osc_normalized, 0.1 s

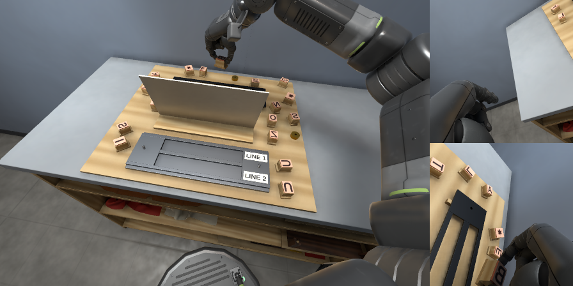R 636 -208 1007, 23 -25 -94, 71 71 -1, 14, tips 15 27 124, 15 67 125, 6 45 63, -10 42 56, -22 42 51. L 393 401 1107, 0 0 -100, -98 17 0, 72, tips 15 12 123, 15 -106 124, 6 -43 75, -10 -40 67, -21 -39 60. Base. Head -17 45. Camera 141 -23 1272, 57 -21 -79, -29 -96 4

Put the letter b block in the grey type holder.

[-0.126, 0.034, 0.087, -0.009, 0.018, -0.112, 1.00, 0.000, 0.000, 0.000, 0.000, 0.000, 0.000, 0.000, 0.000, 0.000, 0.000, 0.000, 0.000, 0.000, 0.000, 0.000, 0.000, 0.000, 0.000, 0.000, 0.000, 0.000, -0.49, 0.000, 0.000, 0.000, 0.000, 0.000, 0.000, 0.000, 0.000, 0.000, 0.000, 0.000, 0.000, 0.000, 0.000, 0.000, 0.000, 0.000, 0.000, 0.000, 0.000]
